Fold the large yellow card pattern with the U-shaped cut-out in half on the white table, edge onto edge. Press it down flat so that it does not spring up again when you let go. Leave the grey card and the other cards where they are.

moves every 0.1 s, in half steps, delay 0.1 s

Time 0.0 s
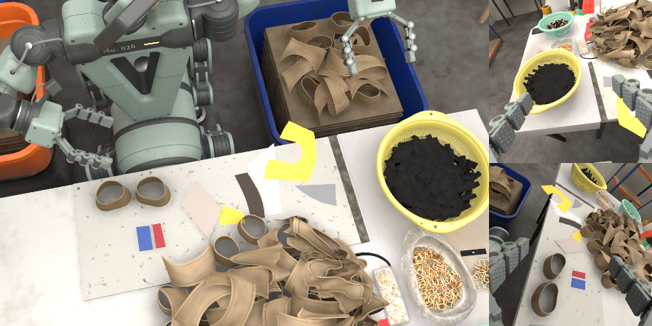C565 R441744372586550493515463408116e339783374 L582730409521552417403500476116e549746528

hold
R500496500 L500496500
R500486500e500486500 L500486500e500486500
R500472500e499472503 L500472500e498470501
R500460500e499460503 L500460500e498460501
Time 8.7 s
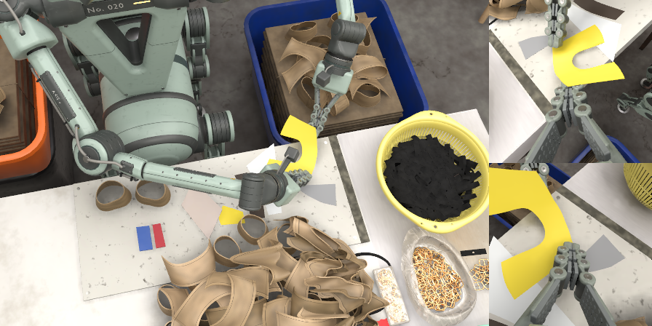C565 R546788372554572543563499423000e433754371 L553782400476574437406500535000e556721522

L499498477502492499500
L497494480502492499500
L497492480500494500500
L495490480500494500500e511506483
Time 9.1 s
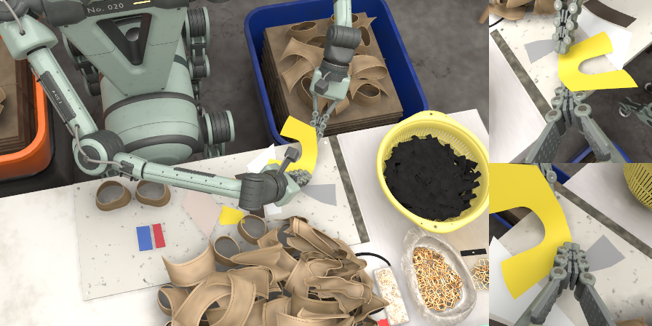C565 R546788372554572543563499423000e433754371 L552782395481575437404500529000e560719517

L495488480
L497488480502498499500
L497490480
L495494479500500500500
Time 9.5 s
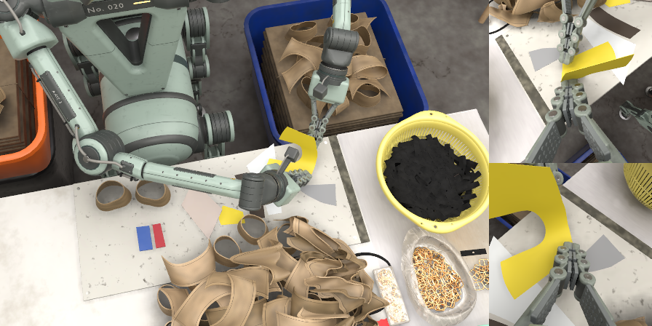C565 R546788372554572543563499423000e433754371 L551779390482576437404500527000e564719513

L495498479
L495500479
L495502479
L495508480
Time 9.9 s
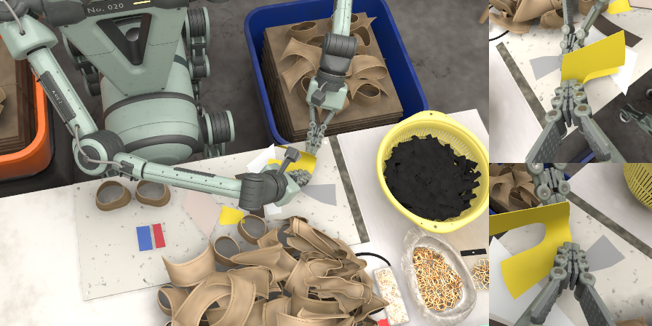C565 R546788372554572543563499423000e433754371 L550778386482576437404500527000e567719509

L497516484
L500520494
L500518500
L501512504
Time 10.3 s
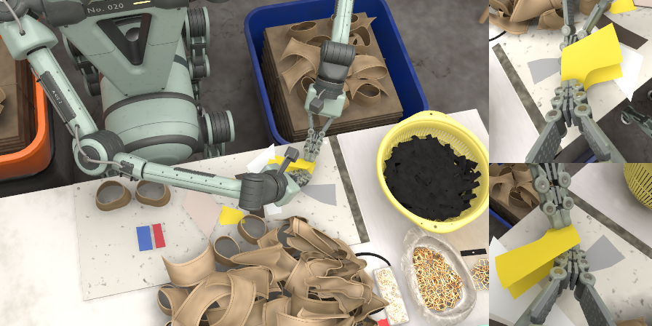C565 R546788372554572543563499423000e433754371 L549782384482576437404500527000e570718505

L501506504
hold
L500502500
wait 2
L502502499
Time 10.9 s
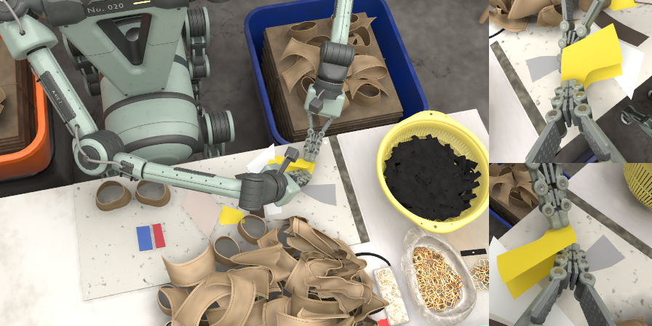C565 R546788372554572543563499423000e433754371 L549782384482575437404500527000e569718506

hold
L501498504
L503496509
L505490513
L504486511
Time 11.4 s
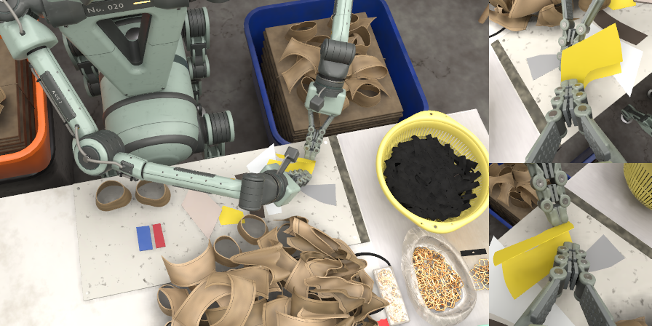C565 R546788372554572543563499423000e433754371 L550781386482576437404500527000e568718508

L503484508
L501482504e493506511
L503482501e494510508
L502488499
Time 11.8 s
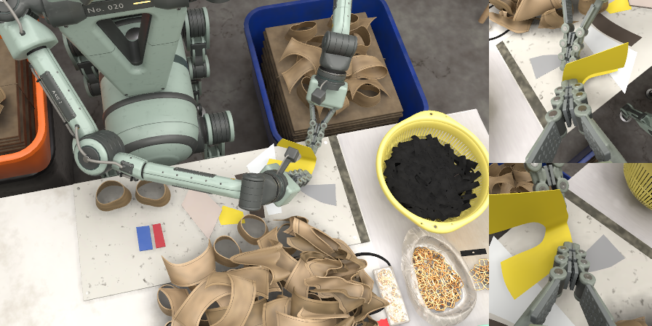C565 R546788372554572543563499423000e433755371 L550777387483575437404500527000e566718510

hold
L500498500
L500500500
hold
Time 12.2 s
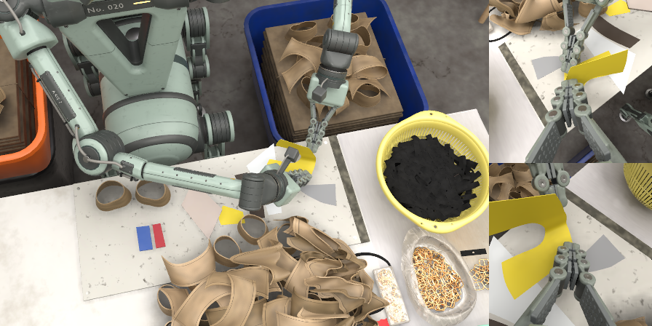C565 R546788372554572543563499423000e433754371 L550776387482575437404500527000e566719511

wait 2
L501502497
hold
L502502499
hold
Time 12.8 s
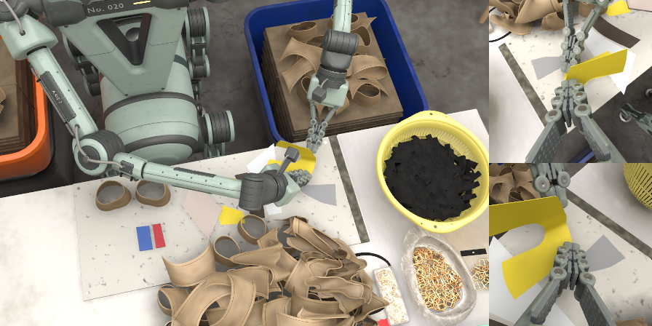C565 R546788372554572543563499423000e433754371 L550776387482575437404500527000e566719510

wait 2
L501496502
L501488504
L499476504
L499468504
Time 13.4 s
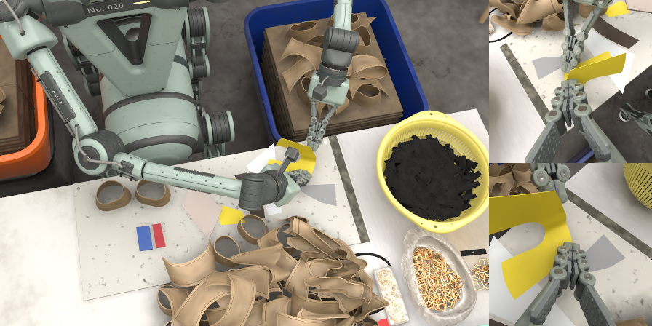C565 R546788372554572543563499423000e433754371 L550773388482575437404500527000e565719512

L499462503
L497460497
L494466489
L492474484
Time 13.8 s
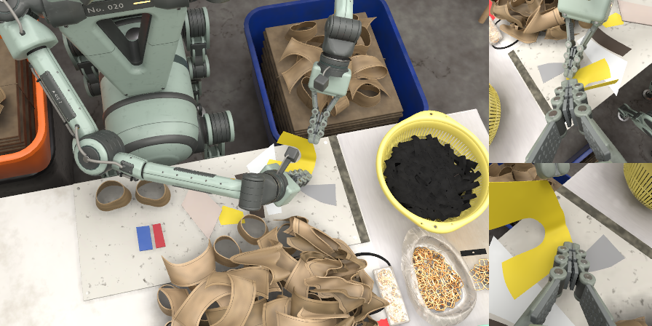C565 R546788372554572543563499423000e433754371 L550765388483576437404500527000e565719512

L490484478
L490494470
L491510469e521500469
L493522475e516504473
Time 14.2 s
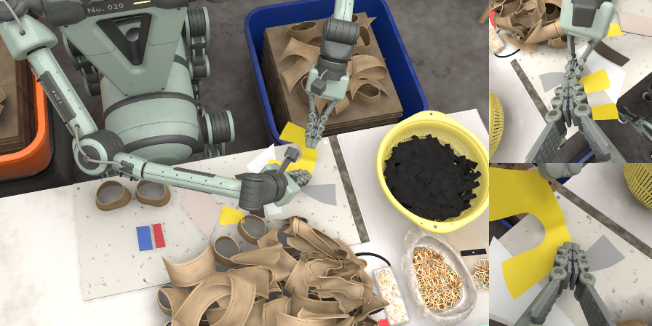C565 R546788372554572543563499423000e433755371 L547763382482576437404500527000e570718505

L497530486
L501532496
L501530504
L502526512
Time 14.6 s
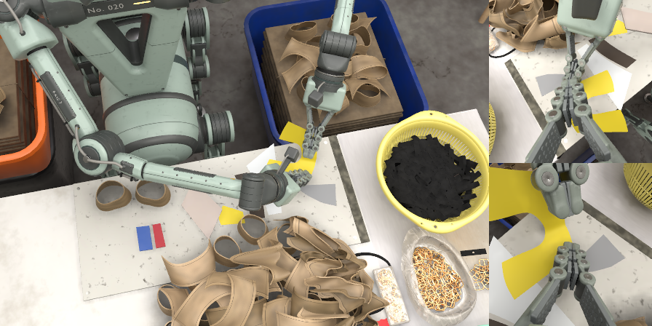C565 R546788372554572543563499423000e433755371 L547770380482576437404500527000e571718503

L507518525
L510516537
L512514536
L510516530
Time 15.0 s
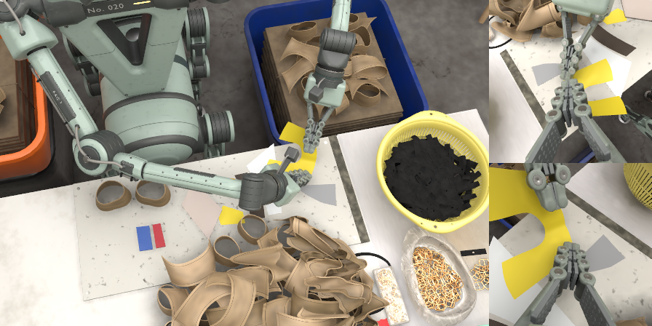C565 R546788372554572543563499423000e433755371 L549773387482575437404500527000e566718510

L508520525
L508524518e487502517
L509526514e490506514
L508526516
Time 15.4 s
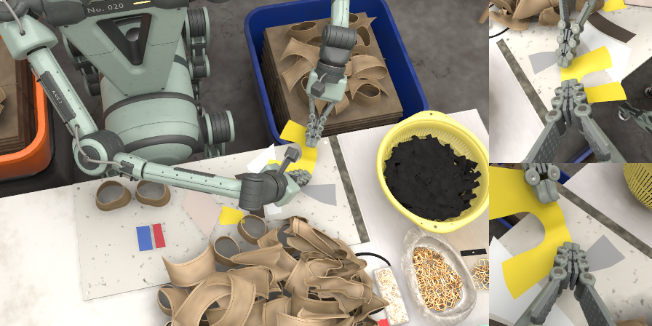C565 R546788372554572543563499423000e433754371 L550778391482575437404500527000e563718514

L506526517
L507524514
L506524513
L504526511
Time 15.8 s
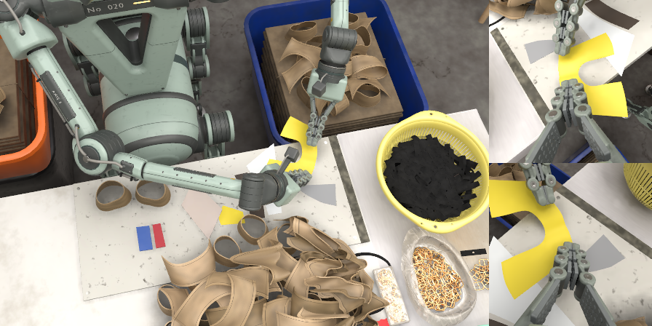C565 R546788372554572543563499423000e433754371 L552783395482575437404500527000e561718517

L503524508
L503518503
L504508507
L505500515
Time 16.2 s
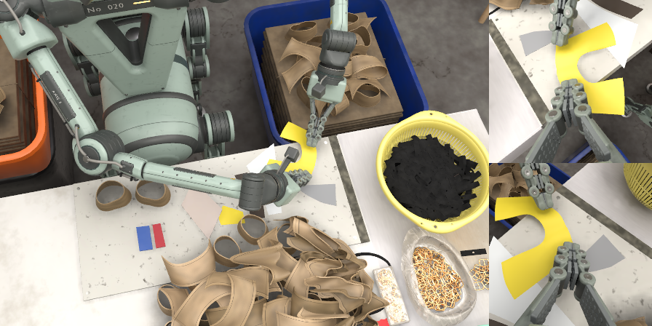C565 R546788372554572543563499423000e433754371 L552787397482575437404500527000e561717517

L506492523
L508488529e469506532
L510488535
L510486537
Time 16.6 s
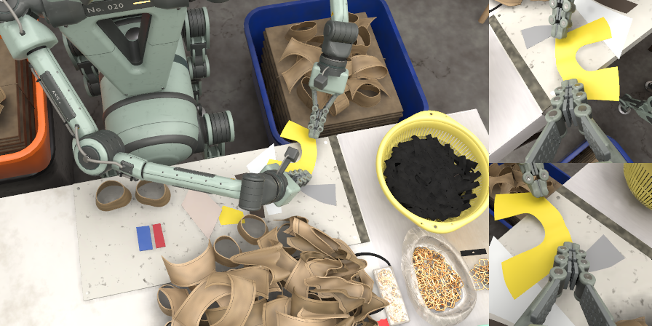C565 R546788372554572543563499423000e433754371 L554785402483575437404500527000e556717522

L509486531
L508486523
L505490513
L502492506
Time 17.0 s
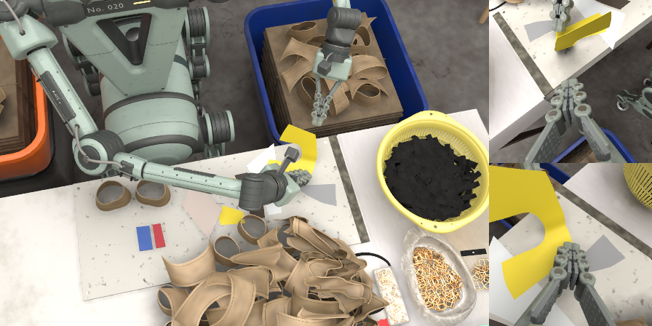C565 R546788372554572543563499423000e433754371 L556782409483575437404500527000e549717528

hold
hold
hold
hold
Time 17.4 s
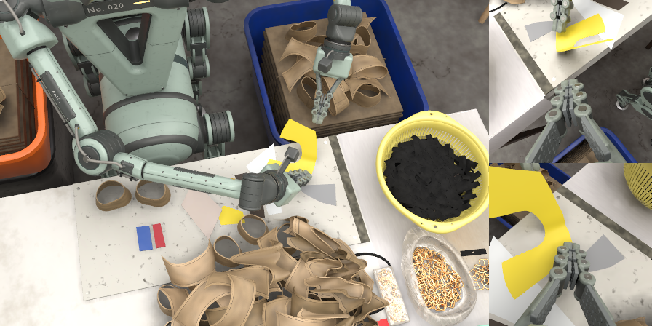C565 R546788372554572543563499423000e433754371 L556781409482575437404500527000e548717529

hold
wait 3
L500498494
L497494486
L492488477
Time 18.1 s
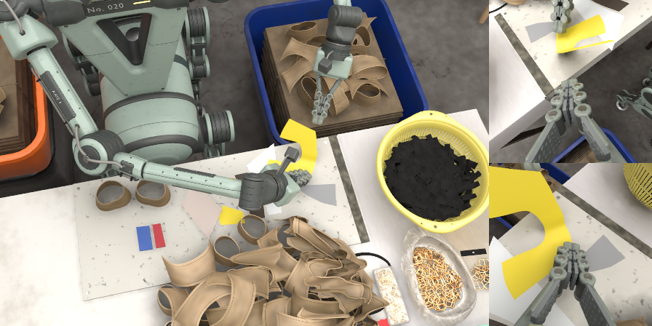C565 R546788372554572543563499423000e433754371 L555781408482575437404500527000e548717529

L489482468
L490482463e529500475
L490482465e528504476
L491482467e526502476
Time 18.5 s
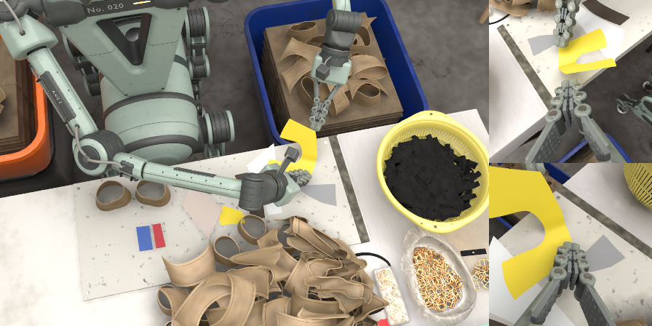C565 R546788372554572543563499423000e433754371 L553777401482576437404500527000e554716524

L493482468e526500472
L493486468e525500474
L493492468
L493496468
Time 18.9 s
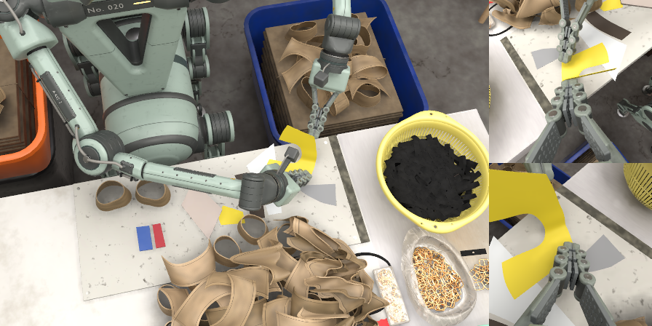C565 R546788372554572543563499423000e433755371 L551773394482576437404500527000e560716518

L494498470
L495502472
L495506474
L496510476
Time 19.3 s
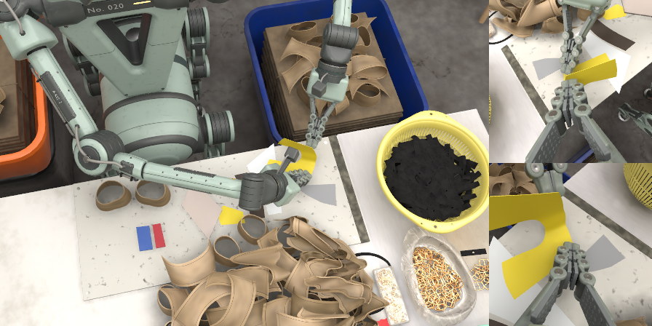C565 R546788372554572543563499423000e433755371 L550773388482576437404500527000e565716512

L499514479
L499516484
L500518487
L499518492
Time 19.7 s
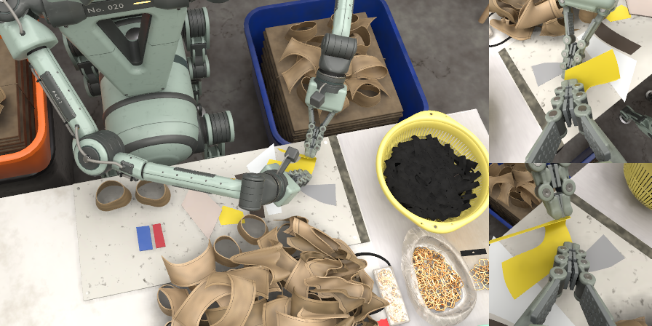C565 R546788372554572543563499423000e433755371 L549776384482576437404500527000e569715506

L500520494
L501520497
L503518501
L503512501
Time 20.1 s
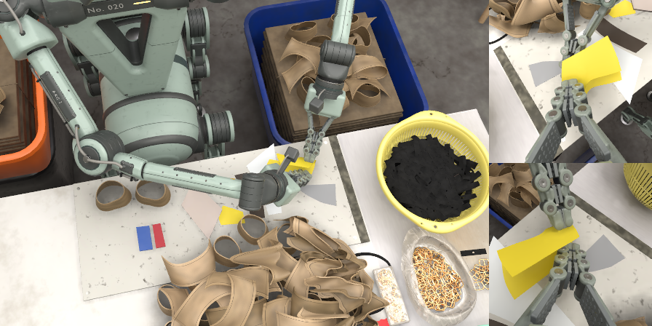C565 R546788372554572543563499423000e433755371 L549780383482575437404500527000e570715504

L502508499
hold
hold
L500502500
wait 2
L501498504
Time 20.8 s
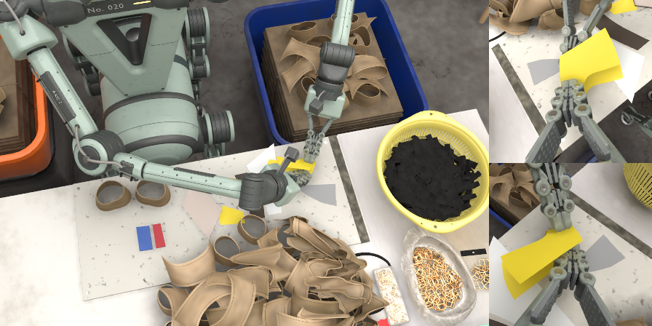C565 R546788372554572543563499423000e433755371 L549781383482575437404500527000e570715504

L503496509e493504515
L505490515e486506522
L505482521
L504474524
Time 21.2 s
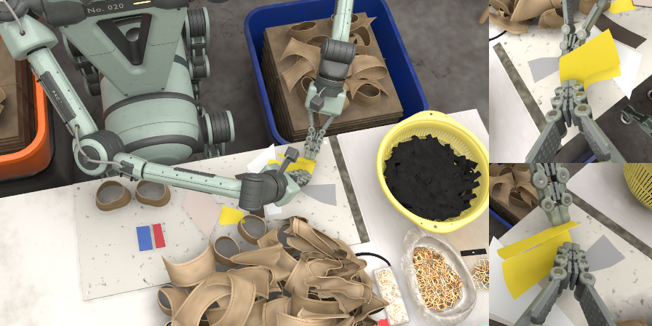C565 R546788372554572543563499423000e433755371 L550780385483575437404500527000e569716507

L504468524
L503462520
L501460515
L500460506
